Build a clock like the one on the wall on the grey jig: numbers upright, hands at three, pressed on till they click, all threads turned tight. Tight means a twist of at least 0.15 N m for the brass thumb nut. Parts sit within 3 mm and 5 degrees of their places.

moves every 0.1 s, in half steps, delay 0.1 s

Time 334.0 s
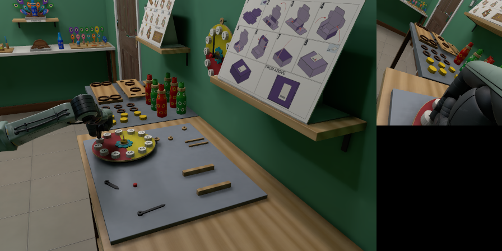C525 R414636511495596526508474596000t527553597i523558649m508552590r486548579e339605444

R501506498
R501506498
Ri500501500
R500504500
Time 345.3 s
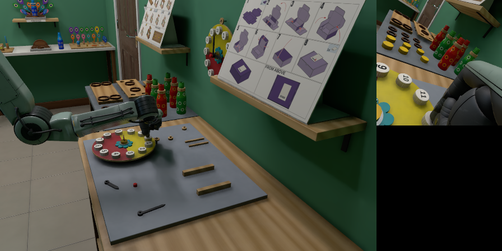C525 R462637519495596527508473596000t527553597i523557649m508552590r486548579e384599455

R471480534i500501500
R463494542
R466506544
R478516528i500502501
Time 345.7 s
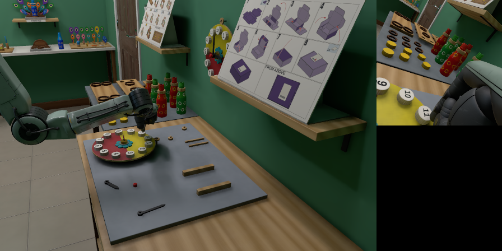C525 R456634527495596526508474596000t527552597i523556649m508552590r486548579e381600456

R493524509
R498530499
R501534498i499500500
R500542500
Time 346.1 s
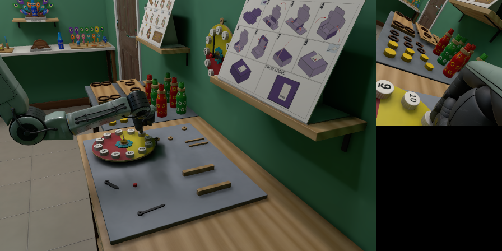C525 R454637530496596527508473596000t527553597i524557649m508552590r486548579e379600457

R500544500i499501500
R500534500
R500520500
R500502500i499503501
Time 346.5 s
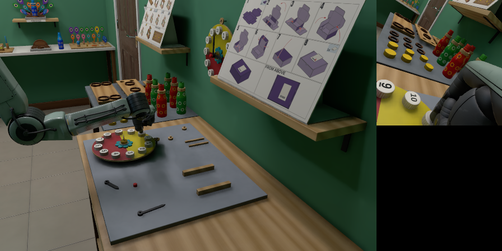C525 R454637529495596528508472596000t527552597i523557649m508552590r486548579e379600457

R500486500
R500482500
Ri499500500
Ri500499500
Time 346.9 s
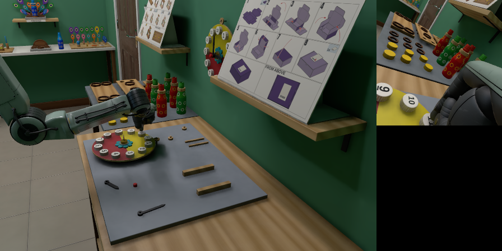C525 R454635529495596527508474596000t527553597i523559649m508552590r486548579e379600457

hold
R499500502
R480496510
R457492517
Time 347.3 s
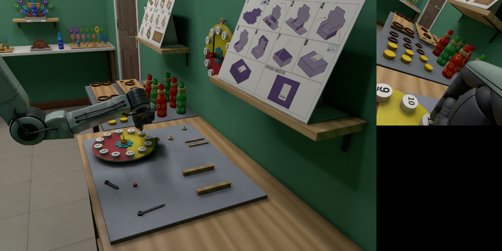C525 R452634530495596527508474596000t527553597i523558649m508552590r486548579e377601457

R447496520
R448506521
R466518514
R489524504
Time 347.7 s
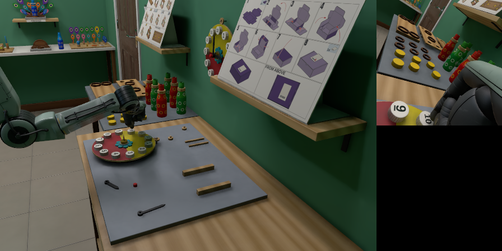C525 R442636534496596526508474596000t527553597i523558649m508552590r486548579e370603456

R500530500
R501536498i500499500
R501542498497500500500
R501544498i500501500
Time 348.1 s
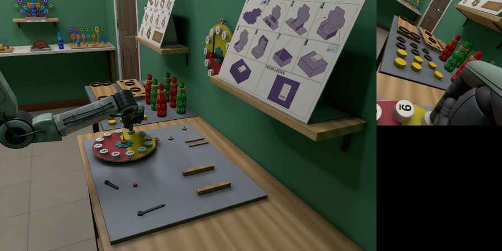C525 R442637534496596528508472596000t527553597i523557649m508552590r486548579e370603456

R502534501
R502520501i500502501
R502502501i500501500
R497486500i499503501
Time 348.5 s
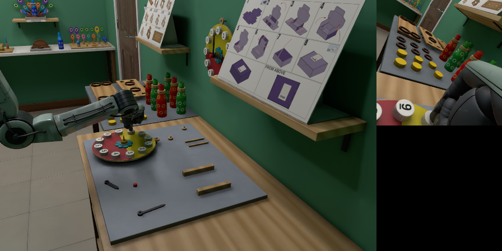C525 R442637534495596527508473596000t527553597i524557649m508552590r486548579e370603456

R478478498i499501500
R455480493
R442494490
R445506490
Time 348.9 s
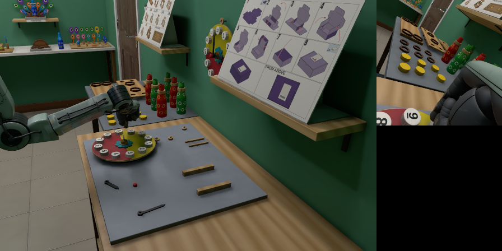C525 R434634533495596526508474596000t527553597i523557649m508552590r486548579e363604453

R466518494
R488526499
R500530500
R500534500
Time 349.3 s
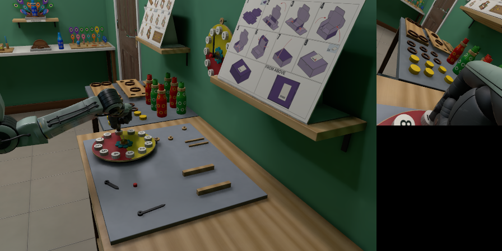C525 R430637532495596527508473596000t527552597i523557649m508552590r486548579e358605451

R500540500i500502501
R500544500t500501500
R502534501i499503501
R499520502i499502501
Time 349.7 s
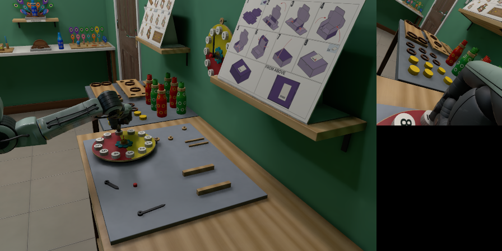C525 R430637532496596529508472596000t527553597i524557649m508552590r486548579e358605451

R500504503
R497486500
R483480487
R464482472i500499500
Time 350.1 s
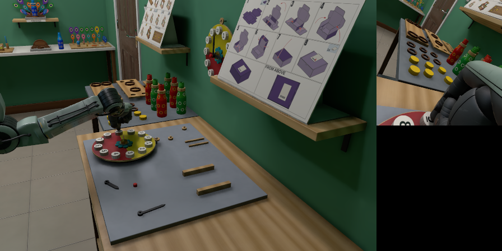C525 R428635531495596526508474596000t527553597i523559649m508552590r486548579e357605451

R454494464
R456504466
R474516478
R493526492
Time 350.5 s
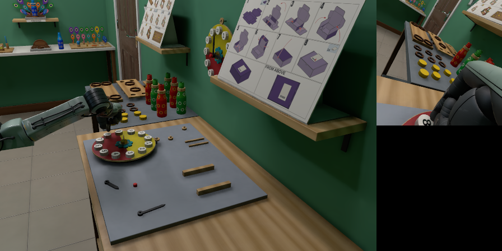C525 R420635525496596526508474596000t527553597i523558649m508552590r486548579e349606447

R500532500
R500536500
R498542499
R499544502
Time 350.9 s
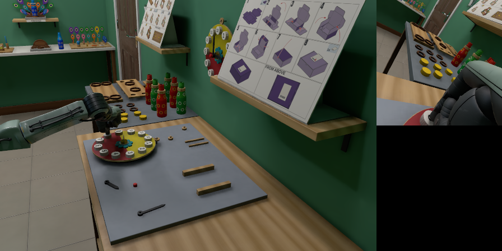C525 R420637524496596528508472596000t527553597i523557649m508552590r486548579e347606446

R499534502i500501500
R499520502
R499502502i500501501
R499486502i499503501
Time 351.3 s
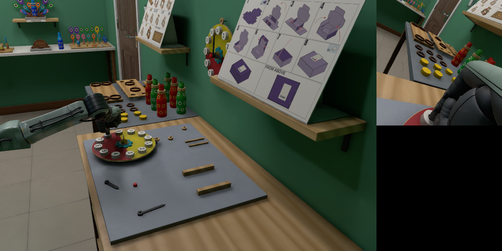C525 R420637524495596527508473596000t527553597i523558649m508552590r486548579e347606446

R499484502i500501500
hold
R500496500i500498500
hold
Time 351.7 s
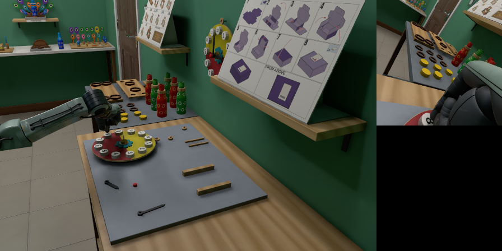C525 R419635524495596526508474596000t527553597i523559649m508552590r486548579e348606446

hold
hold
R500492500
R500482500
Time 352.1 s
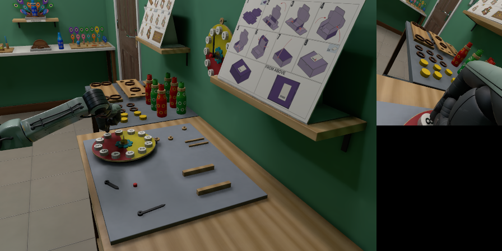C525 R420635524495596526508474596000t527553597i523557649m508552590r486548579e348606446

R500472500
R500468500
R500470500
R500480500
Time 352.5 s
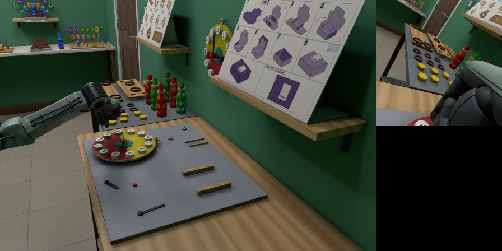C525 R420628524495596526508474596000t527553597i523557649m508552590r486548579e349606447

R500490500
hold
R500500500
hold
Ri500501500
Rt500501508i499510503
Rt498492532i497532505
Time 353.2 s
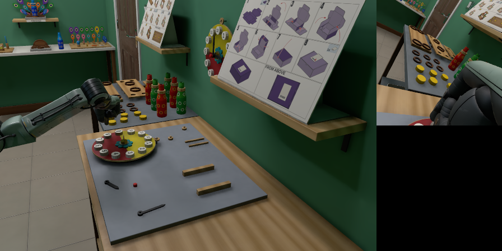C525 R420626524495596526508474596000t527553597i523557649m508552590r486548579e350606447

Rt495466550i496554502
Rt493438542i497555498
Rt495444522i499542495
Rt498465503i500523495
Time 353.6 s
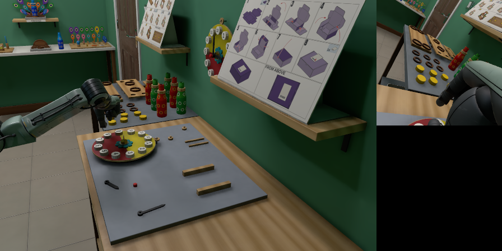C525 R420626524495596526508474596034t522524645i520602654m508552590r486548579e350606447

Rt499486497
hold
hold
Rt500499500
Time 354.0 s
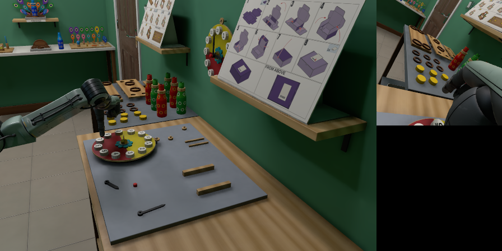C525 R420626524495596526508474596082t520488647i520625649m508552590r486548579e350606447

hold
hold
R498498499498506499500t500507501i500498500
R498498499497516500500t500510501i500495501
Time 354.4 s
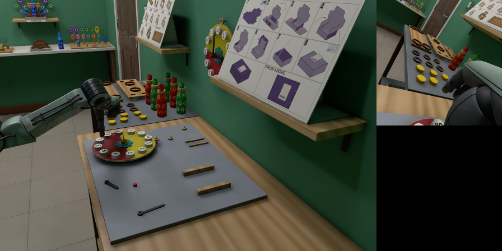C525 R420626524495596526509474596082t520487648i520625648m508552590r486548579e349606447

R497498498497528500500t500511501i500492501
R495498496496536499500t500510500i500491501
R492498494493544499500t500510500i500490501
R492500494490552500500t500511500i500490500
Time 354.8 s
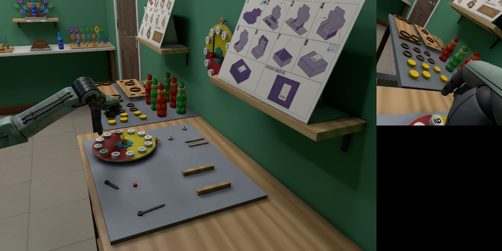C525 R419626524500597524527477594066t520499649i520616650m508552590r486548579e343606444

R493502492492554501500t500511500i500489500
R495502494493552502500t500511500i500489500
R495502494493552502500t500511500i500489500
R494502495493552502500t500510500i500489500
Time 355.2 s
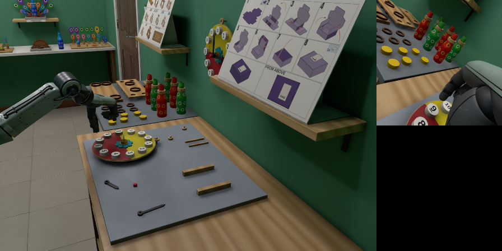C525 R418627522506599516561484577047t520512649i520603650m508552590r486548579e336605437

R495504494492552504500t500509500i500489500
R496504492494554505500t500509500i500489500
R495506491494554505500t500500499i500497500
R495506491492554507500t500498500i500499500
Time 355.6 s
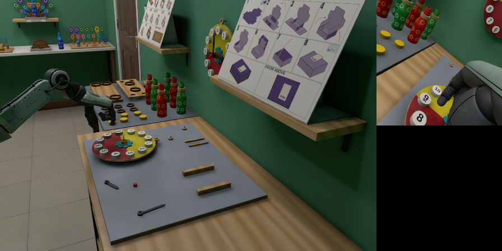C525 R417627520508599508587489547028t520524649i520590650m508552589r486548579e338605434

R495506491494554508500t500499500i500498500
R494510488495554509500t500503500i500496500
R494512485495550509500t500505500
R494512485497544508500i500496500
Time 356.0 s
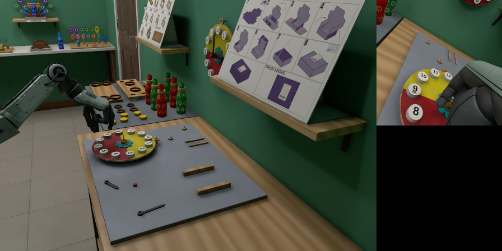C525 R415629517504600502600496504026t520524649i520586650m508552589r486548579e345606441

R494512485498532506500t500499500i500499500
R493514487498520506500t500499500i500498500
R495512491t500501500i499500500
R498504496499502502500
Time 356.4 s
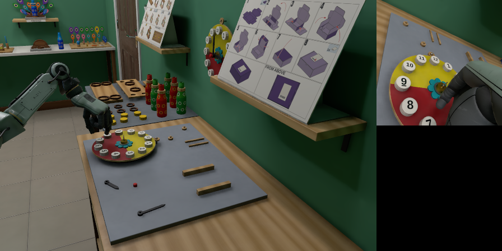C525 R414632514500600500598500483024t520525649i520584650m508552589r486548579e346606443

hold
hold
R499508502
R499518502
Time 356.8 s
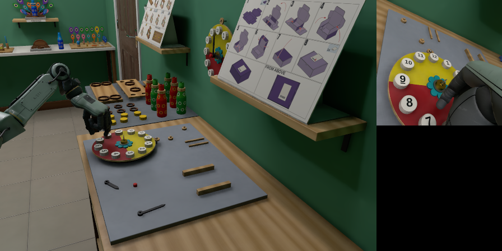C525 R413632514500600500598500482022t520527649i520585650m508552589r486548579e346606443

R500524500
R500528500
R500524500
R500516500
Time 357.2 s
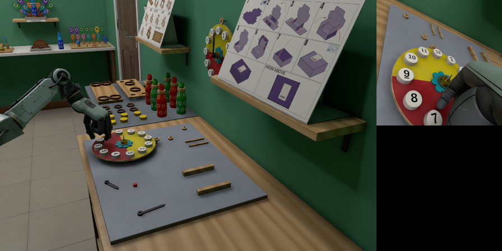C525 R413638514500600500598500482022t520527649i520585650m508552589r486548579e345606442

R500508500
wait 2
Rt500501500i501497500
Rt500504500i501494500
Ri501494500
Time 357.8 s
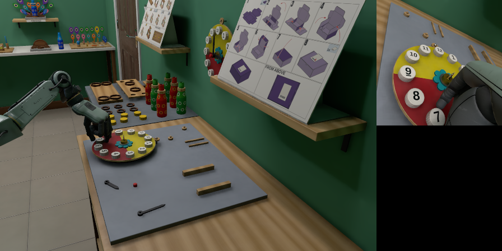C525 R413639514500600500598500482021t520528649i520584650m508552589r486548579e345606441

Rt499504500i500494500
Rt500504500i500499499
Rt500504500i500499499
Rt500501500i500496499
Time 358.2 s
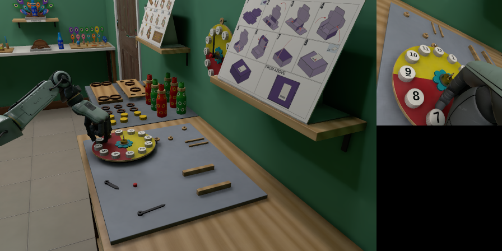C525 R413639514500600500598500482015t519532649i520580651m508552589r486548579e345606441

Rt500504499i501491499m500500499r500500499
Rt501509497i502486497m500500496r500500497
Rt501512497i502484496r500500496
Ri502486496m500500496
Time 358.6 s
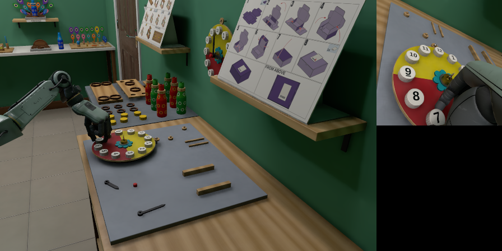C525 R413639514500600500598500482014t520533649i521579650m508552588r486548578e345606441

Rt501512497i502486496m500500496r500500497
Rm500500496r500500497
Rm500500496r500500497
Rm500500496r500501497
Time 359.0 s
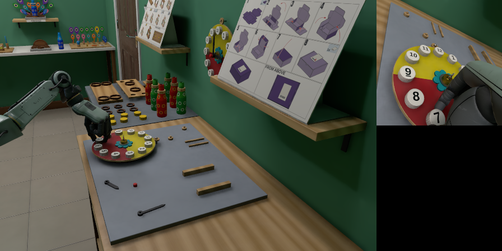C525 R413639514500600500598500482013t520533648i521578650m508553583r486548574e345606441

R500500500500502500500r500501497
R500500500500510500500m500500497r500501497
R499500502500520500500t500508499i501490498m500500497r500501497
R499500502500524500500t500506499i500492498m500501497r500501498
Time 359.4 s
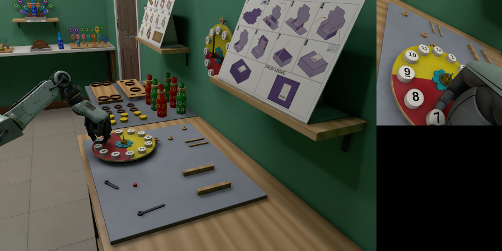C525 R414639514500600500597500477013t520533648i521578650m508553578r486549570e346606443

R500502500498524499500i501491498r500502499
R500500500t501508498i501489497r500502499
R500500500500504500500
hold
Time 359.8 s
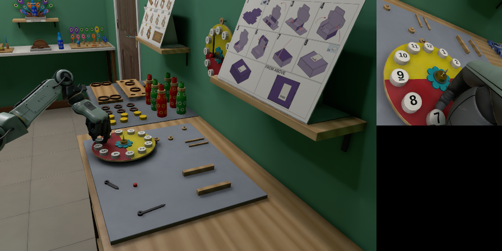C525 R414639514501600500594499465014t519533649i520578650m508554576r486551568e347606446

hold
Rt501507499i501492499
Rt500502500i500497500
Rt500499500i500501500
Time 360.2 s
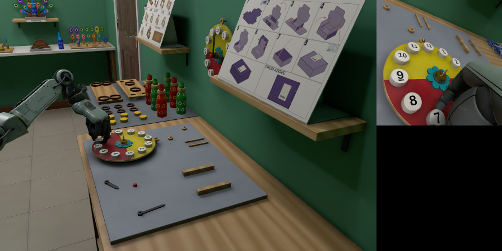C525 R414639514500600500593500464016t519532649i520579651m508554576r486552568e347606446

hold
Rt500499500
Rt500499500i500501500
Rt500497500i500503500
Rt500496500i499504500
Rt500497500m500500501r500499501
Rt500499500m500499507r500498506
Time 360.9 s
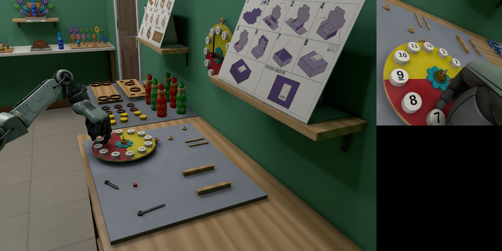C525 R414639514500600500593500464021t519528649i520583650m508554576r486552568e347606446

Rm500498509
Rm500498509r500499506
R500496500m500500506r500499506
R500488500m500501504r500499506
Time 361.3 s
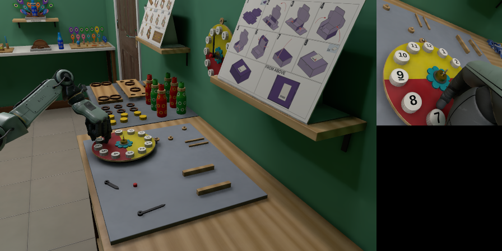C525 R414639514500600500593500464021t519528649i520585651m508551585r486550574e347606446

R500478500m500500503
R500464500m500501502
R500454500
R499460502m500501501
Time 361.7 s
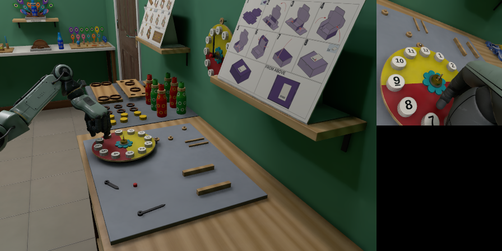C525 R414632514501600500593499464022t519528649i520585651m508552589r486549579e348606448

R499472502
R500486500
hold
hold
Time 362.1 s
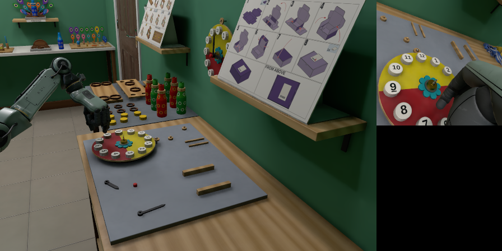C525 R413628514500600500593500464022t519528649i520585651m508552589r486549580e349606450

R500500500t501501500
Rt518507500i500508500m499500506r500499502
Rt548530491i501541495m498513538r500499519
Rt561554473i506568481m495565561r496531557
Rt545571454i510569472m497618535r492592556
Rt504573446i510544475m500618495r492617521
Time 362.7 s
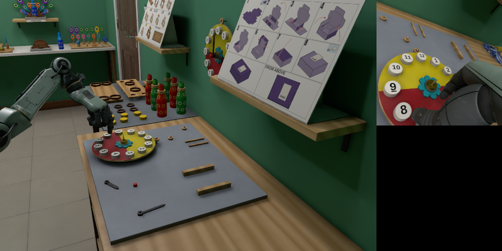C525 R413628514500600500593500464022t564552642i521622647m506565629r486548603e349606450

Rt489547463i509519486m502572471r495592486
Rt490518485i506508493m502514490
Rt500497503i500492508m500494505r499513489
Rt498482513i490456528m499448524r501477514
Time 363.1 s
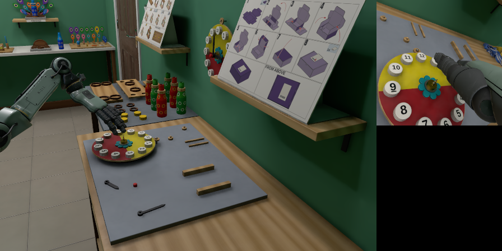C525 R413628514500600500593500464033t575621590i533667621m506677628r478667623e349606450

Rt485467516i488416532m500396502r505416516
Rt469454510i493407518m502388460r508385477
Rt460450495i500432502m503427442r507409446
Rt470464492i502467495m502476459r504461443
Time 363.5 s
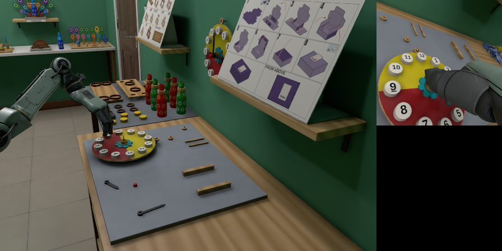C525 R413628514500600500593500464000t553583606i521579654m506562619r484566624e349606450

Rt482479493i501488497m501496487
Rt492496495i501494498m500499494r501500491
Rt498498498i501495498r500500497
R496502495499502494500t498498498i500498499
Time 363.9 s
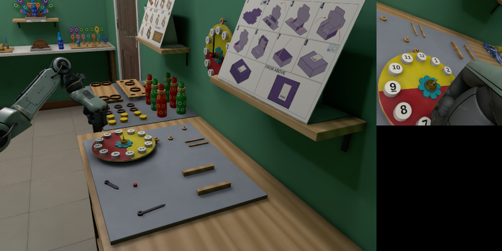C525 R413628514500600500593500464000t530555598i523559649m508552591r487548581e349606450

R492506491498502486500i500499500
R488514486497502475500t498499499i500498500
R486520482496502469500i500499500
R487520485496502472500t499500500i500501500
